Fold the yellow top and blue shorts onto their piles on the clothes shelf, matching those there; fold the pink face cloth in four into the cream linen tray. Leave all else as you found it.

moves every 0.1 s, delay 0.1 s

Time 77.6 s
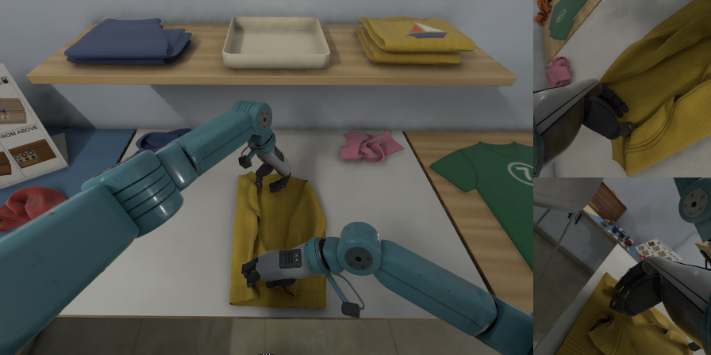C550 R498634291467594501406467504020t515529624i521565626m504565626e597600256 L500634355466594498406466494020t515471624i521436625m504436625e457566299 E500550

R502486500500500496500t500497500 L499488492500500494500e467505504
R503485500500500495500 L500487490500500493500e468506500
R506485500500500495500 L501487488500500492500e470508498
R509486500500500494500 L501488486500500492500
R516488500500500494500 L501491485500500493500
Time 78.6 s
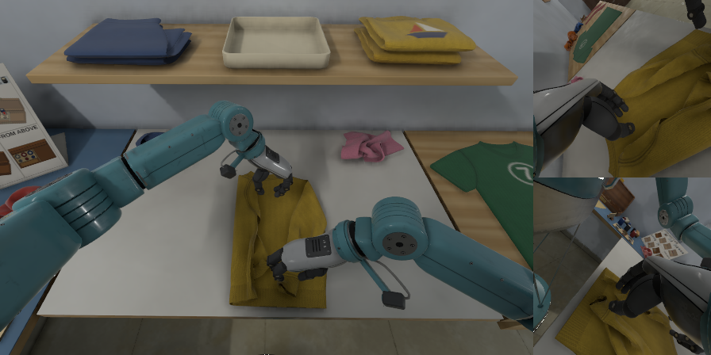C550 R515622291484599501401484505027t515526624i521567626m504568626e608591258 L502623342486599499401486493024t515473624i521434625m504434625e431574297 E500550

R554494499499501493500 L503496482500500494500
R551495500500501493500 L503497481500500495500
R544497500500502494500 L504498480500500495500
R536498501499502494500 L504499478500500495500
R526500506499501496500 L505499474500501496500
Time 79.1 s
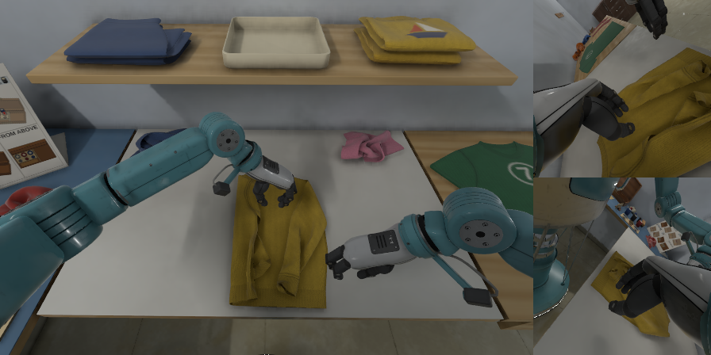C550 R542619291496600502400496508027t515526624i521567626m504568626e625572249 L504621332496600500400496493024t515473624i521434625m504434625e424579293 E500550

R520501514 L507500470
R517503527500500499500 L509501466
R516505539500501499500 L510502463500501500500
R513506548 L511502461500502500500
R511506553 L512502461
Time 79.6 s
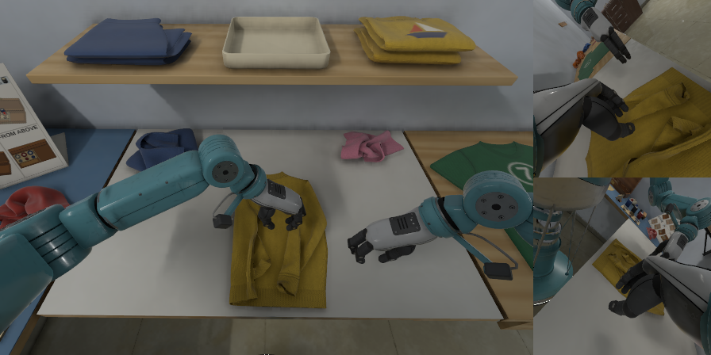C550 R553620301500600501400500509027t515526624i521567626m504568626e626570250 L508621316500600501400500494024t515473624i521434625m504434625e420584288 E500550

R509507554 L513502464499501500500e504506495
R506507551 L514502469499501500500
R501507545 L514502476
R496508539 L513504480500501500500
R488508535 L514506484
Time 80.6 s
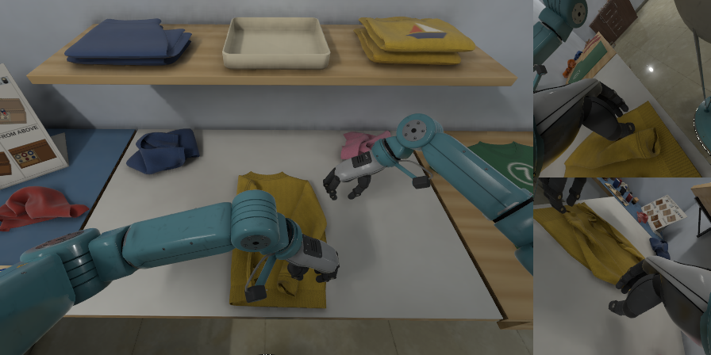C550 R547628344500600500400500508027t515526624i521567626m504568626e599580281 L522627291499600500400499497024t515473624i521434625m504434625e429592284 E500550

R473505516500499500500 L510508496
R477504513 L508507498
R481503510 L506506499
R485503507 L506505499
R491502505
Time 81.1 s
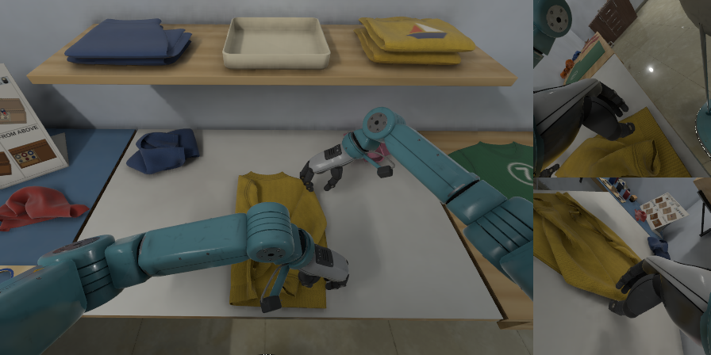C550 R534630352500600500400500507027t515526624i521567626m504568626e586579289 L527631290499600500400499497024t515473624i521434625m504434625e433594282 E500550

hold
R500500500
hold
hold
R500502499 L500502501
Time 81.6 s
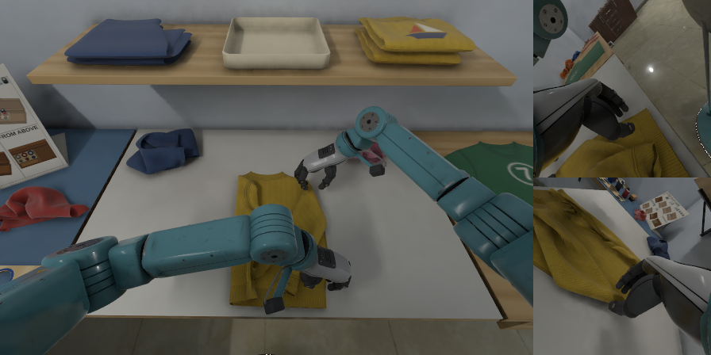C550 R532631353500600500400500507027t515526624i521567626m504568626e584579290 L528631290499600500400499497024t515473624i521434625m504434625e434594282 E500550

R501504499 L500504501
R501507498 L500506500
R501508497 L501507500
R501508497 L501508500
R501508497 L501507500
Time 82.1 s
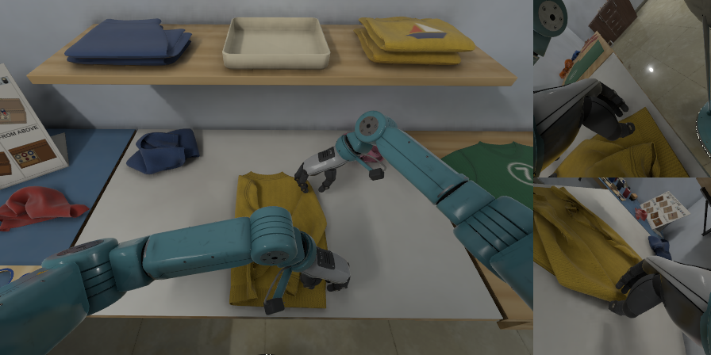C550 R532633352500600500400500507027t515526624i521567626m504568626e584580289 L528634290499600500400499497024t515473624i521434625m504434625e434594282 E500550

R501507497 L500506500
R501505498 L500505500
R500503499
hold
R500500500
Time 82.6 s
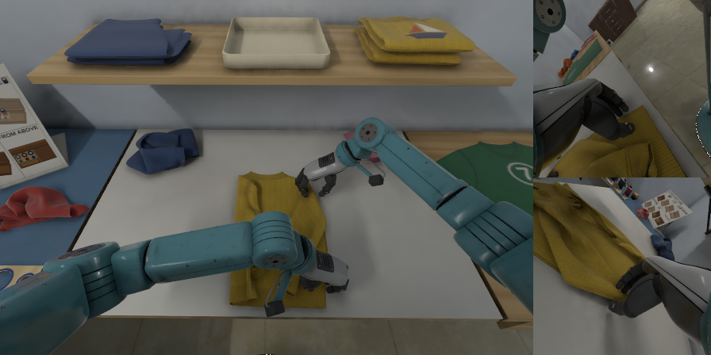C550 R533636351500600500400500507027t515526624i521567626m504568626e584582288 L528637290499600500400499497024t515473624i521434625m504434625e434595281 E500550

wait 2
R500501500 L500501500
R500503500 L500502500
R500504500 L500503500
R500505500 L500503500
R500505500 L500503500
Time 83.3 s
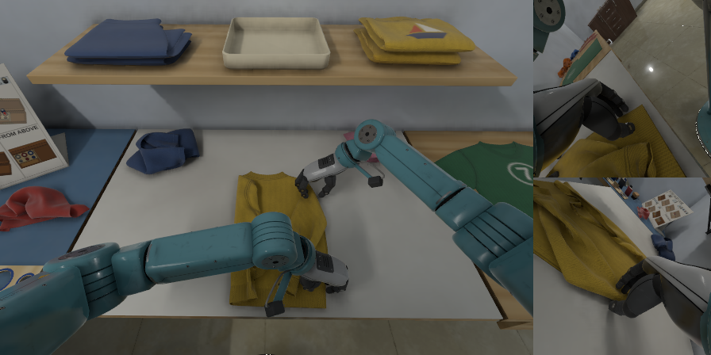C550 R533637351500600500400500507027t515526624i521567626m504568626e584582288 L528637290499600500400499497024t515473624i521434625m504434625e434596280 E500550

R500505500 L500503500
R500506500i500501500 L500504500
R500507499m499501500 L500504501t500498500i500501500
R501507499i500502500 L500505501t501494499i500503499m501502499
Ri500503500 Lt501491499i500505499
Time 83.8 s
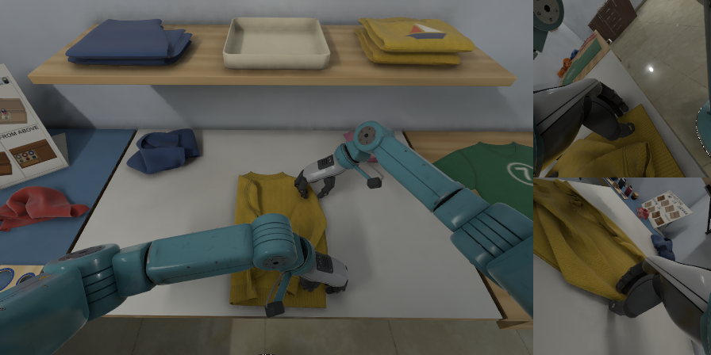C550 R532638352499600501400499507025t515526624i521566625m504566625e583582288 L529638290500600501400500497024t515473624i521434625m504434625e434596281 E500550

Rm500503501 L500504500t501493499
Ri501504501 Lm500501500
Rm500503501 Lt500499500
Rm500503501 Lt500501501i500499501
Ri500504502m500503501 Lt500502501i500498501m500500501
Rt500503500i500502501m500500501 Lt500501500i500500501m500501500
R500505499t500505500i500497501m500496501 L499503500t501494499i500505499m500504500
R499506500t500505500i500496500 L498503500t502487496i500510497m500506499
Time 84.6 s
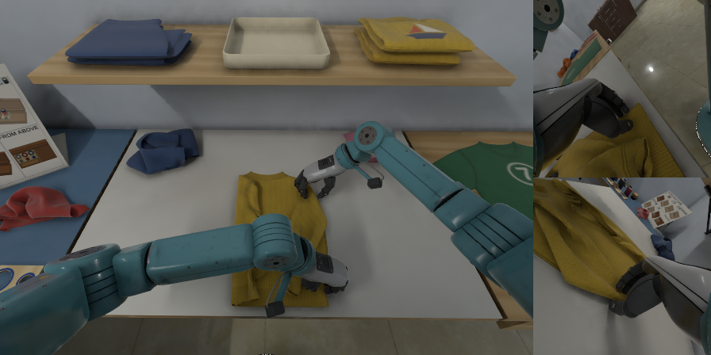C550 R532638352499600501400499507026t515526624i521567625m504567625e583582288 L529638290500600501400500497014t515466623i521438625m504436625e434596280 E500550

R499506500t500505500i500496500m500495500 L497503500t502484495i499511496m500506498
R500505499t500504500i500496500m500495500 L497503500t502487495i499508497m500505498
R500505499t500504500m500495500
Rt500505500i500496500m500495500 L497503501i500508497
R500506500t500505500i500496500m500495500 L497503501m500503499
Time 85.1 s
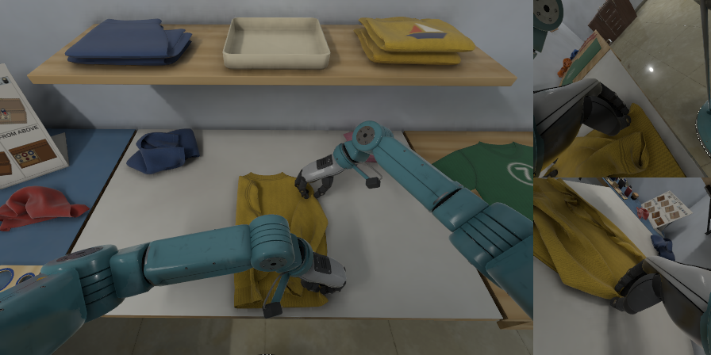C550 R531638352499600501400499507012t515533624i521560625m504560625e583582288 L528639290500600500400500497000t516458621i520444623m504443623e433596280 E500550

R499506500t500505500m500495500 L497503501t501490496
Rt500505499i500497500m500495500 L497503500
R500505500t499506499i500497500m500495500 L497504500m500503500
Rm500495500 Lt501489496i500509497
R501506499t499506500i500497501m500495500
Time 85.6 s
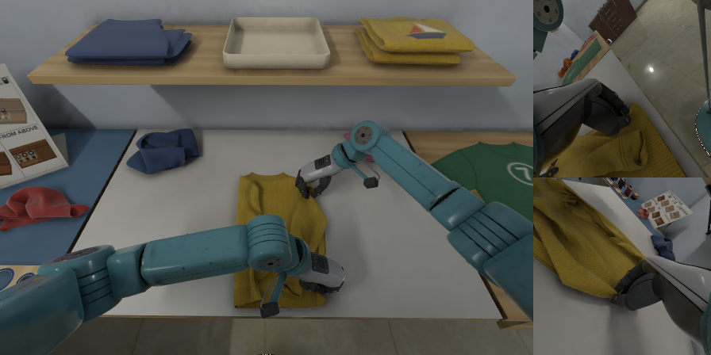C550 R530638352499600501400499507001t516538625i521555625m504553625e582582289 L527639290500600501400500497000t516458621i521444623m504444623e432596280 E500550

Rt500501500i500497501m500501500 L498504500m500503499
Ri500495500m500501500 Lt501489496i499510497
R502506500t500506498m500498499
Rt500514496i500494498m500495499 Lt501488496m500504499
R502505499t501522492i499490495m500493497 Li499511496
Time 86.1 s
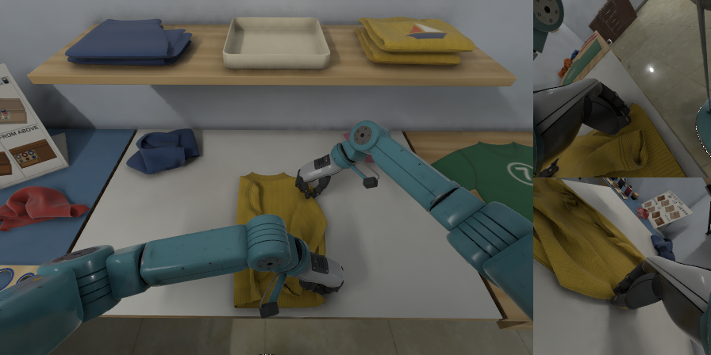C550 R530638352499600501400499507001t516536626i521551626m504552625e582582289 L527639290500600501400500497000t516458621i521444624m504445623e432596280 E500550

Rt502528489i498486493m501492496 Lt502487495
hold
Lm500504499
Ri503485494
Li499512496m500504498
Lt502486495
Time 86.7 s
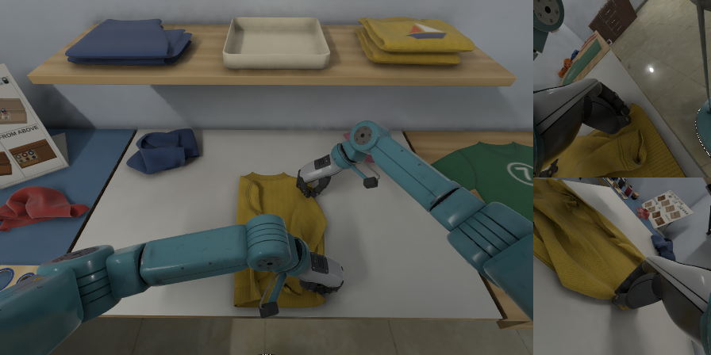C550 R530638352499600501400499507000t515538625i518552626m505550625e582582289 L527639290500600501400500497000t516458622i521444624m504446624e432596280 E500550

Lm501504498
Li499512495
Lt502485494m501505498
R501504499 L498504501i499513495m500505498
R501502499 L498502501499500500500
R500500499500500498500 L499500501
R500497500 L499498500500500500500
R499493500499500498500 L499495500
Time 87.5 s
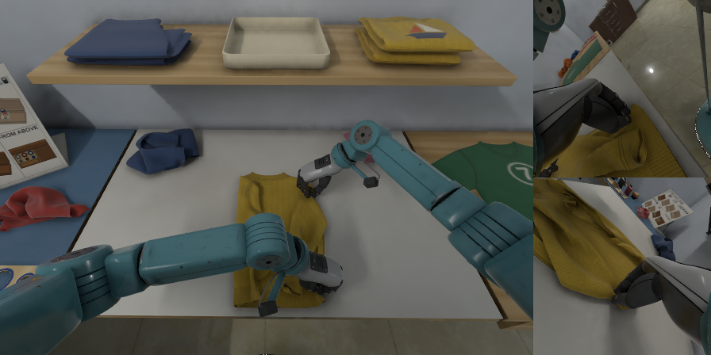C550 R530638352500600501400500507000t515538625i519552626m505550625e582582288 L526638290501600500400501497000t516458623i521444625m504446624e431596280 E500550

R498490500 L499493500500500499500
R496490500500500498500 L500492500500500498500
R496491500500500498500 L499493500500500498500
R494492500499500497500 L499493500500500498500
R493493500499500496500 L498494500500500496500
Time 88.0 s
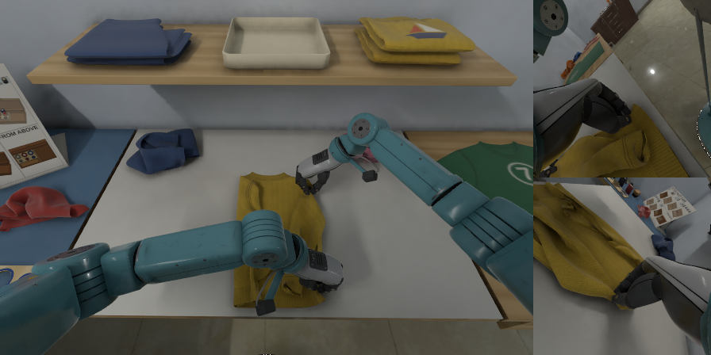C550 R529633351504600500400504507000t515539625i519552626m505550625e583581289 L526635290502600500400502497000t516458623i522444625m504447624e430595280 E500550

R491494500500500496500 L497495500500500495500
R490494500500500495500 L495496500500500495500
R490495500500500495500 L496496500500500495500
R489496500500500495500 L495498500500500495500
R489499500499500495500 L495499500500500495500
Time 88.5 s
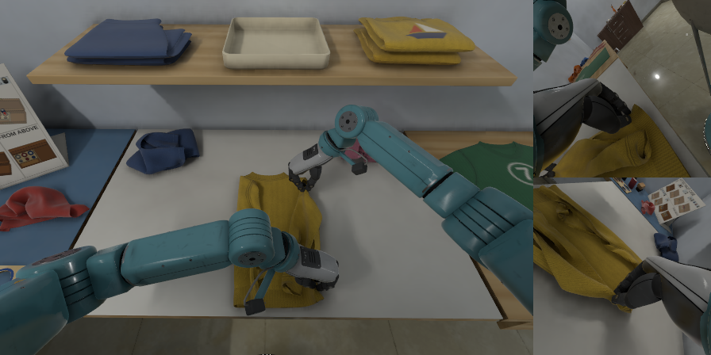C550 R525630351512599499401512507000t515539625i519552626m505550625e579578292 L525632290510599500401510497000t516458623i522444625m504447624e425596279 E500550

R489500500499500495500 L495499500500500495500
R490501500500500495500 L495500500500500495500
R490501500500500495500 L495501500500500495500
R490502500500500495500 L495501500500500495500
R490502500500500495500 L495502500500500495500
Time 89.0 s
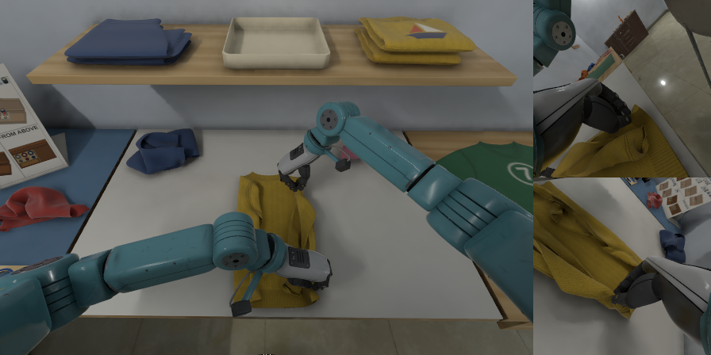C550 R520630351521598499402521507000t515539625i519552626m505550625e573576295 L522632290519598500402519497000t516458623i522444625m504447624e420596276 E500550

R491503500500500495500 L495502500500500495500
R491504500499500495500 L496502500500500495500
R492505500499500496500 L496503500500500495500t502485494
R493506500500500496500 L496504500500500496500
R495506500500500496500 L497504500500500497500
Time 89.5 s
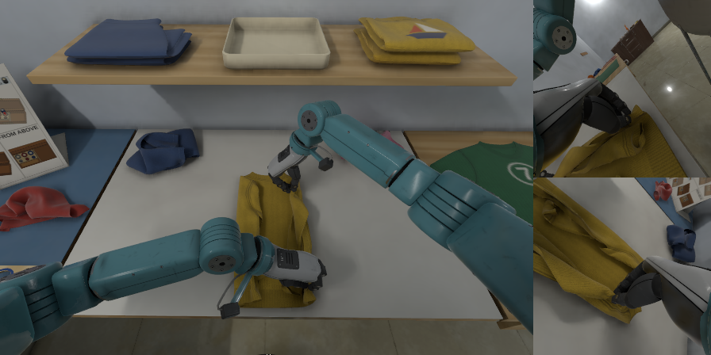C550 R515631351529596497405529507000t515539625i519552626m505550625e566575297 L520633290528596500404528497000t516458623i522444625m504447624e415597272 E500550

R495506500500500497500 L498503500500500497500
R497505500500500498500 L498503500500500497500
R497505500500500498500 L498503500
L499502499500500499500
L500501500
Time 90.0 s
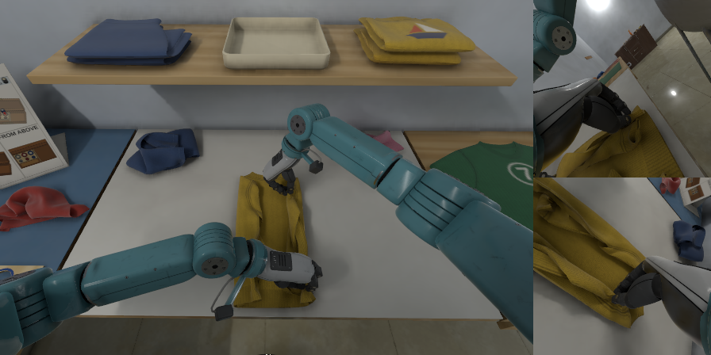C550 R513634351534594497406534507000t515539625i519552626m505550625e562574297 L519634290533594500406533497000t515457623i522444625m504447624e412597271 E500550

hold
hold
hold
R498501500t502525490 L498500500
R496501500t502517493i501491496m500498498 L496500500t501492496i499508496m500501499
R494500500t501502498i502503499m499508500 L494500500t500504500i499499499m500494500
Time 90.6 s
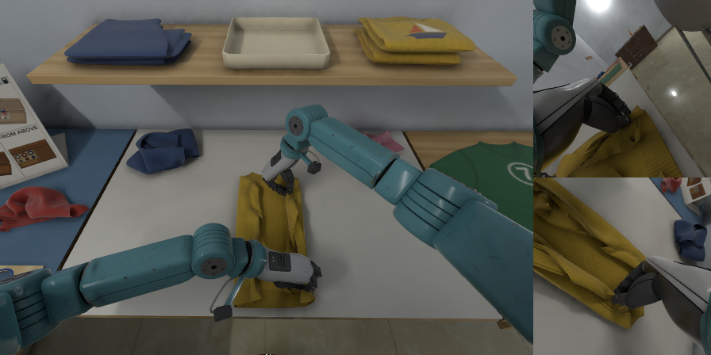C550 R513634351535594497406535507000t515539625i519552626m505550625e561574297 L519635290534594500406534497000t515457623i522444625m504447624e411597270 E500550

R493500500t500492499i502511500m499514500 L493500500t500512502i500492500m500490501
R493500500t499489500i501511500m500513501 L493500500t500514502i500491501m500490501
R493500500t499489500i501509500 L493500500t500510502m500494501
R493499500t500495500i500503500m500502500 L493500500
R493499500t500499500 L492500500t500501500
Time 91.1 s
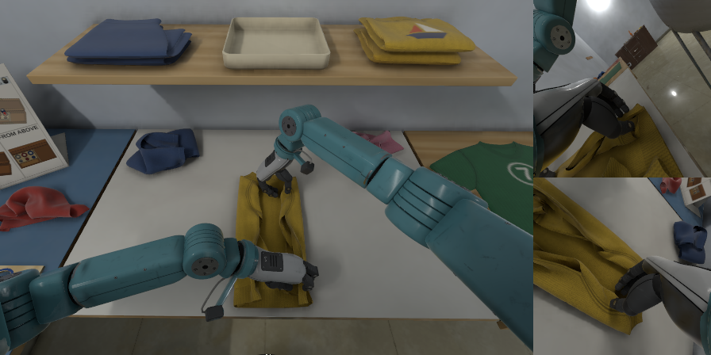C550 R509634351535594497406535507020t515529624i521564625m504565625e558573298 L515634290534594500406534497020t515471624i521436625m504435625e408596270 E500550

R493500500 L493500500
R492500500 L493499500
R493499500 L493499500
R493499500 L493499500
R493499500 L493499500
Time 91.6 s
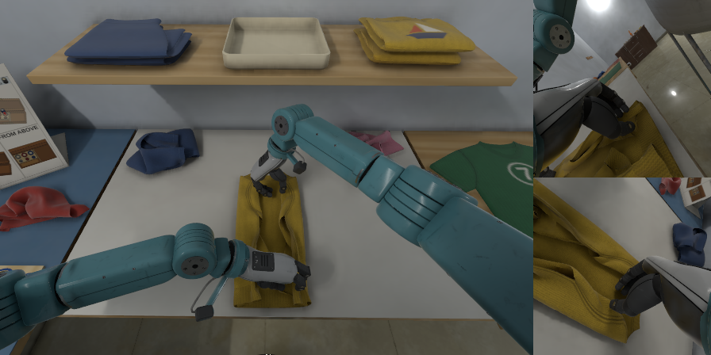C550 R506634351535594497407535507020t515529624i521564626m504564625e554573298 L512634290534594500406534497021t515471624i521435625m504435625e405594269 E500550

R493499500 L493499500
R494499500 L494499500
R495500500e496496503 L495499500
R497500500e498496503
hold
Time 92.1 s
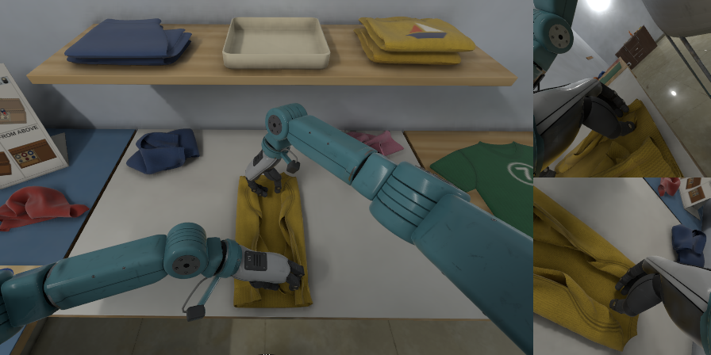C550 R502634351535594497407535507020t515529624i521564626m504564625e551571298 L508634290534594500406534497021t515471624i521435625m504435625e402593268 E500550

hold
R500500500
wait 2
R500499500m500501500 L500499500t500501500
R500495500500500502500t500496500i500504500m500504500 L498493500500500502500t500504500i500496500m500496500
R501491500500501504500 L496486500500499504500
R502487500500502506500 L493480500500498506500
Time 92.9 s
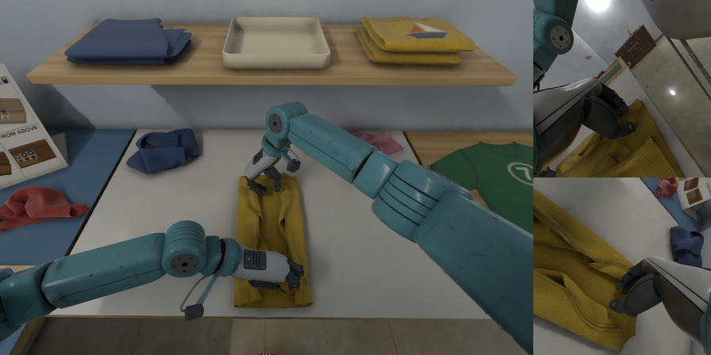C550 R502633351534594497406534507022t515528624i521565626m504565625e552571299 L508633290533595500406533497023t515472624i521434625m504434625e402592268 E500550

R502486500501503508500 L491478501500497507500
R503489500501506507500 L485483503500494508500
R505493500501509506500 L478489507499491508500
R509495500501512505500 L468493515498489508500
R513496501502514505500 L460494524498487508500
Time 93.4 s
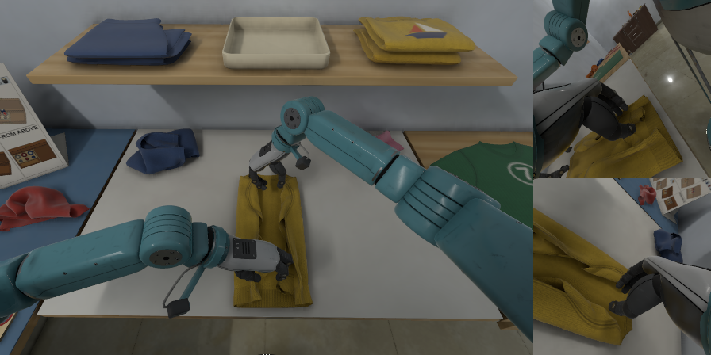C550 R504627351521598496404522518028t515525624i521568626m504568625e561573298 L499623292519598502403519486029t515475624i521431625m504431625e398589270 E500550

R516497501502514505500 L458495532497486509500
R518498501501514505500 L461495537497486509500
R517499502501514505500 L470497539498487509500
R515499502501514505500 L480499540498487508500
R513500503502514504500 L490500541499485505500
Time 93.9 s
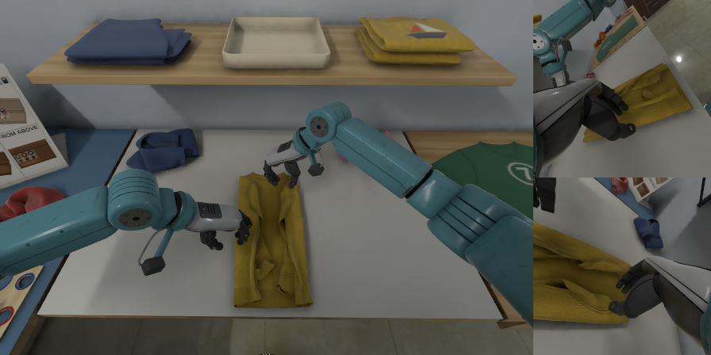C550 R512626352511599495410512543028t515525624i521568626m504568625e574578293 L480621310503600501407503462029t515475624i521431625m504431625e390580270 E500550

R511501505502514503500 L497501542500483502500
R510500507502514503500 L501502544500483501500
R510501509502514503500 L502503547500483500500
R509501511503514503500 L502504549501483500500
R508501512503514502500 L502505549501483500500
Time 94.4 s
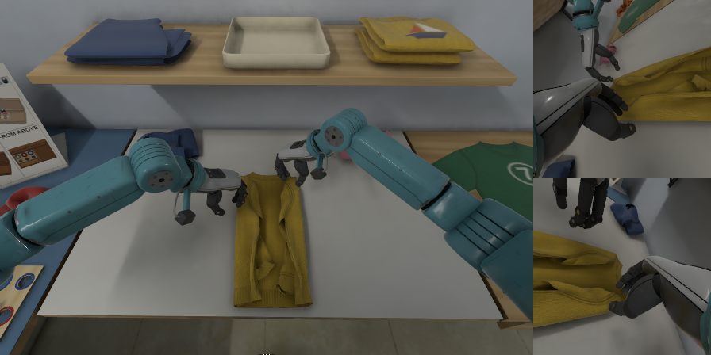C550 R517626356504600497424505565028t515525624i521568626m504568625e581582289 L478622333500600499423500436029t515475624i521431625m504431625e398581278 E500550

R506501512502514502500e503501498 L502505548501484500500
R504502512502513502500 L503506546501484500500
R501504512502513502500 L506509540501486500500
R498507511501512501500 L509511534501489500500
R497509510501510500500 L511512528501491500500
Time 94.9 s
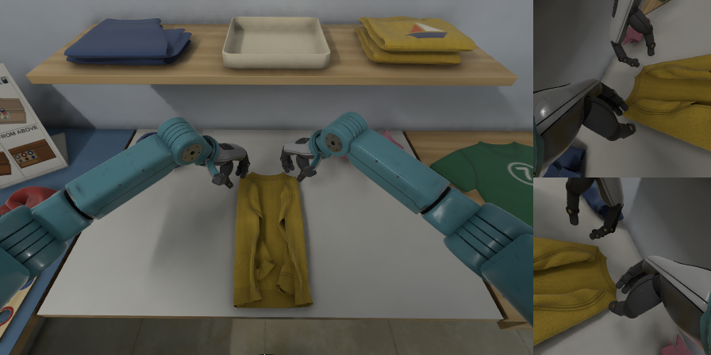C550 R519627362500600500442500581028t515525624i521568626m504568625e581583288 L480626356500600499443499418029t515475624i521431625m504431625e412582286 E500550

R496511508500508500500 L512512523502493500500
R497510506500507500500 L512511517501495501500
R497507505500505500500 L509509513501496500500
R499504503 L505505507
L502502502501499500500
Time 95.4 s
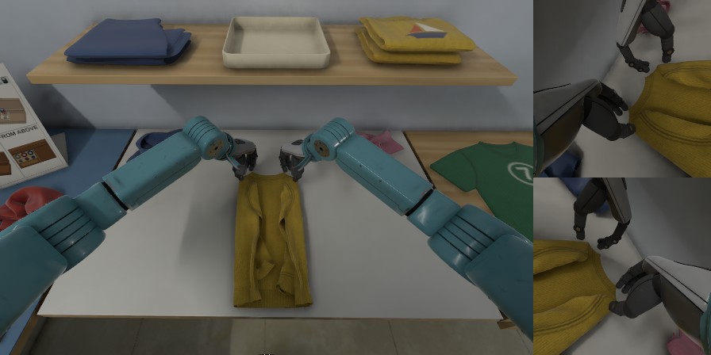C550 R517632366500600499453500588028t515525624i521568626m504568625e576584289 L485631366500600500452500412029t515475624i521431625m504431625e425582291 E500550

hold
L500500500
hold
R500501500500501500500 L500501500
R500503500 L500502500
R499504500 L500504500
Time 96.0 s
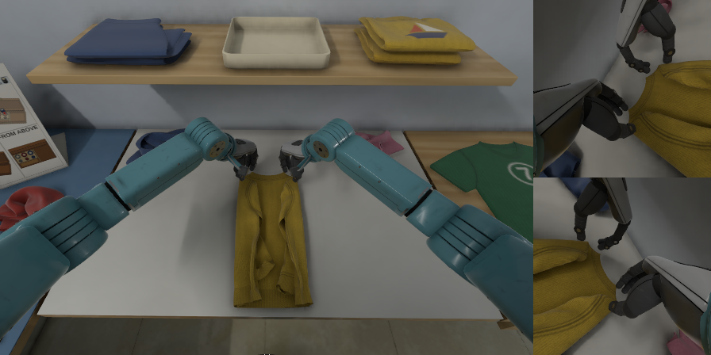C550 R517632366500600500453500588028t515525624i521568626m504568625e575585289 L486632367500600500453500412029t515475624i521431625m504431625e426582291 E500550

R499506500 L500506500
R500507500 L500507500
R500507500 L500508500
R500506500 L501507499
R500505500 L501505499
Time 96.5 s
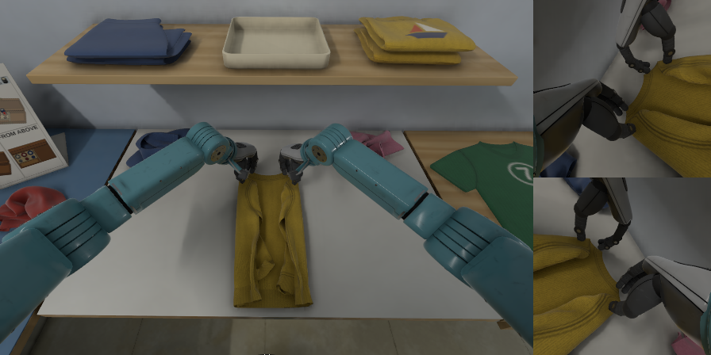C550 R517635366500600499453500588028t515525624i521568626m504568625e574585288 L486635367500600500453500412029t515475624i521431625m504431625e426583291 E500550

R500503500 L500503500
L500502500
hold
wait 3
R500501500 L500501500
R500502500 L500502500
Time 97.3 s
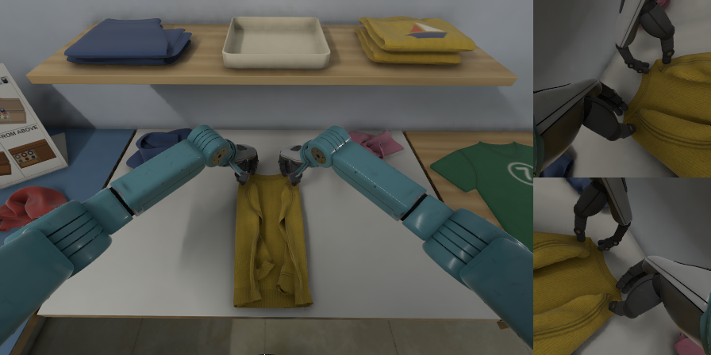C550 R517636366500600500453500588028t515525624i521568626m504568625e574586288 L486636366500600500453500412029t515475624i521431625m504431625e427583290 E500550

R500503500 L500503500
R500503500 L500503500
R500504500 L500503500
R500504500 L500503500
R500504500 L500504500
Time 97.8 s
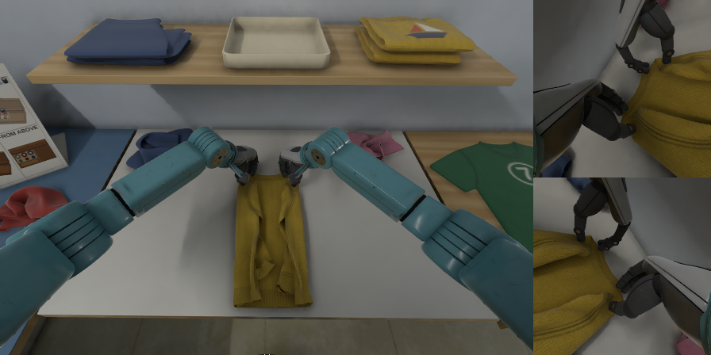C550 R517637366500600500453500588028t515525624i521568626m504568625e574586288 L486637366500600500453500412029t515475624i521431625m504431625e427584290 E500550

R500505500 L500504500
Rt501501500
R500504500
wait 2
Rt501505500i500495500m500495500 Lt500495500i500505500m500505500
R501504499
Rt500505500i500494500m500495500 L499504500i500505500m500505500
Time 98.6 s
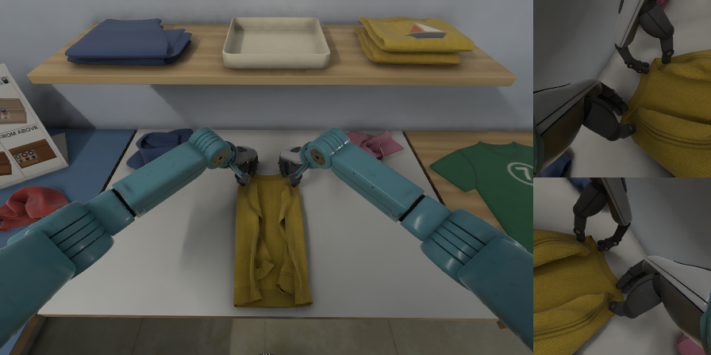C550 R517638366500600499453500588027t515525624i521567626m504567625e573586288 L486638367500600500452500412027t515474624i521432626m504432625e427584290 E500550

Rt500505500i500494500m500495500 L499503499t501495500i500506500m500505500
R500504499i500494500m500495500 Li500506500m500505500
R501504499t500505500i500494500m500495500 L499504500t501496500i500506500m500505500
Rt500505500i500494500m500495500 L499503500t500495500i500506500m500505500
Rt501505500i500493500m500495500 Li500506500m500505500
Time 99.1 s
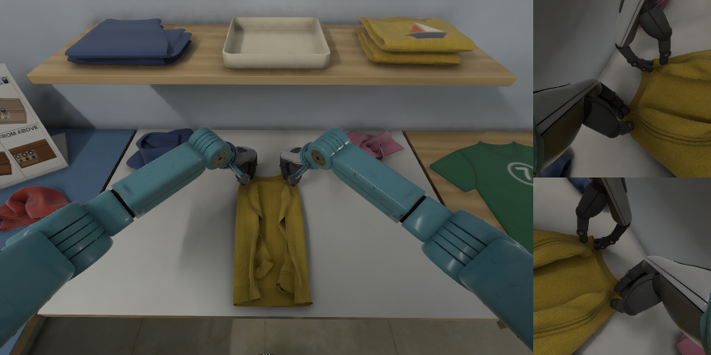C550 R517638365500600500453500588012t515531625i521558626m504559625e574586288 L486638366500600500452500412013t515469624i521441626m504441625e427584290 E500550

R501504499t500506500i500493499m500495500 L498504500t500495500i500507499m500505500
R501505499t500506500i500492498m500495500 L498504499t500494500i500507499m500505500
Rt500506500m500495500 Lt500494500i500507499m500506500
R501505500t500504500m500494500 L499504500t500493500m500506500
Rt501508498i499497499m500498499 Lt500496499i499502499m500502499
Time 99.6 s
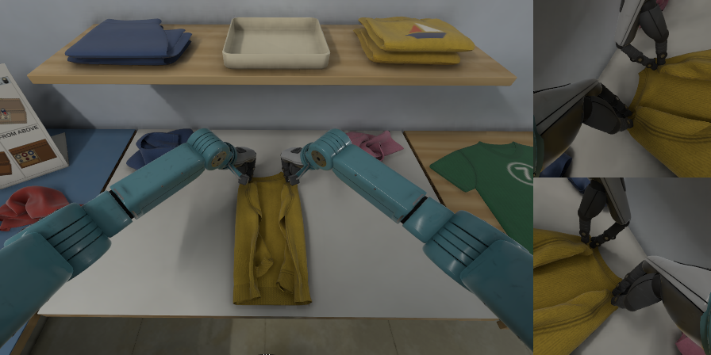C550 R517637365500600500453500588000t515536625i521549625m504551626e574587288 L486638366500600501452501412001t515464625i522449626m504448626e426584290 E500550

R501505500t502517494i499491496m501495497 Lt501487496i499508497m500505497
Rt503524491i498487494m501493496 L499504500t502479492i498514494m501507496
Rt503524490i498487494m501492496 Lt503474490i498517493m501509496
Ri497489495
Ri496490495
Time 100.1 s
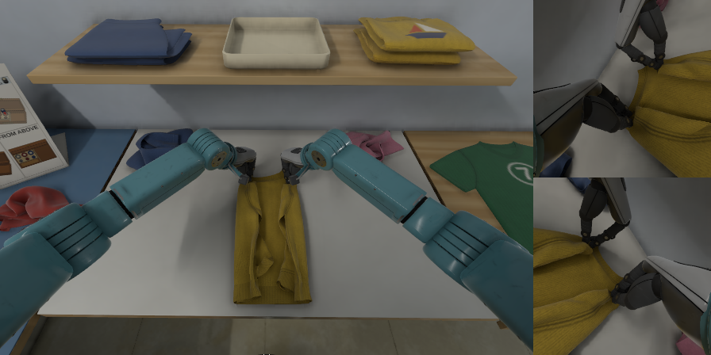C550 R517638365500600500453500588000t515540625i523544623m504550626e574587288 L486638366500600500452500412000t515463625i521450625m504449626e426584290 E500550

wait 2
Li500516493
R501502499 L498502500
R501499498500500499500 L498498499
R501494497501500499500 L498493498
R501488496 L499488496
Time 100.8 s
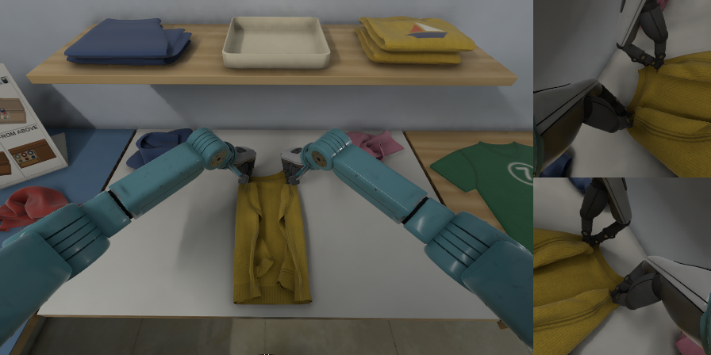C550 R517637364500600500453500588000t514540625i522544623m505550626e575587287 L486637365500600500452500412000t514464625i520451625m504451626e426584289 E500550

R500484494502500500500 L500484494501500500500
R500481491 L500481492502500500500
R500480488502499500500 L500480489502501500500
R500479486502498500500 L500479487502502500500
R500480484502498500500 L500480484502502500500
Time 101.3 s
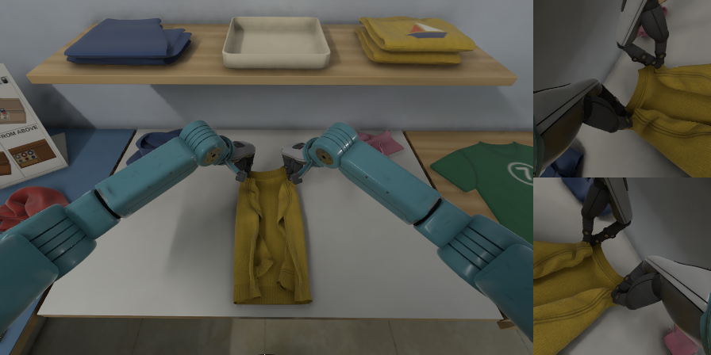C550 R518628360501600503452497588000t514540624i522544623m505551626e579587286 L485628361500600503452503413000t514463625i520451625m504451626e421584289 E500550

R500480483502498500500 L500481483502502500500
R500482482502497500500 L500482481502502500500
R500483480503497500500 L500482480503503500500
R500484479504497500500 L500484479504503501500
R500484479504498500500 L500484479504502501500
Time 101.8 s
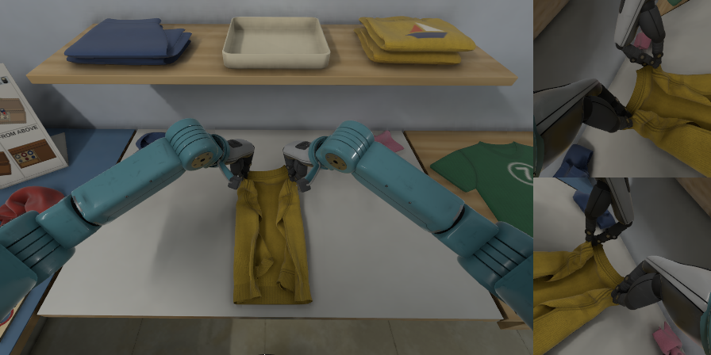C550 R518618350500600509448493585000t514540624i522544623m505551626e586587283 L485618351500600509448508415000t514463625i520451625m504451626e414584286 E500550

R499487478504498499500 L500487478503502500500
R500489477503497499500 L500489477503503500500
R499491476503497500500 L500491476504503500500
R500493476503497500500 L500493477504503501500e489500493
R500495478503497499500 L500495478503503501500e490499494
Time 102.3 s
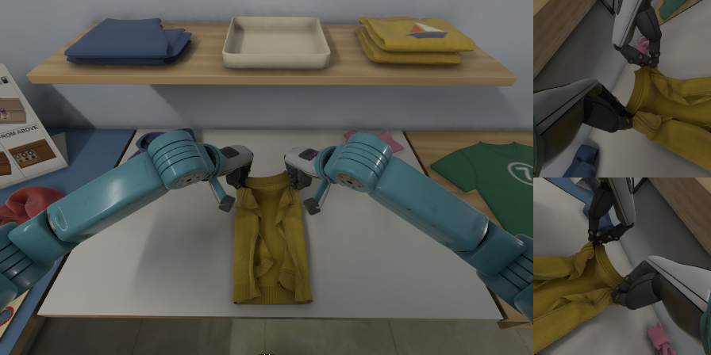C550 R517611339500599516445487582000t514540624i522544623m505551626e592588278 L485611340500599516444514418000t514463625i520452625m504451625e408585282 E500550

R500496481503498499500 L500496481502502501500
R500497484502498500500 L500497484502502500500
R500499488502499500500 L500498488
R500500492 L500500492501501500500
hold
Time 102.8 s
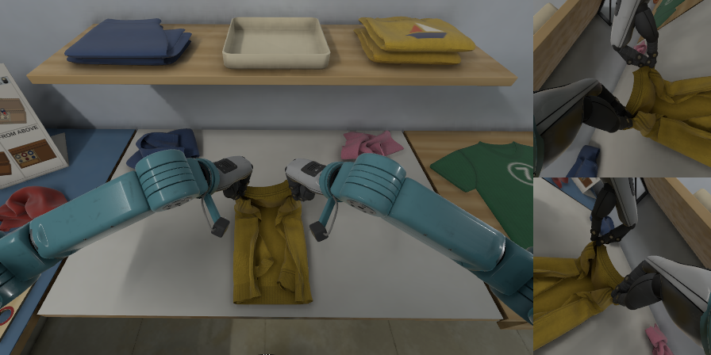C550 R517610330500598521442483580000t514540624i522544623m505551626e595590274 L485609331500598520441516421000t514463625i520452625m504451625e404585279 E500550

L500500499
hold
R500500500500499500500
hold
hold
hold
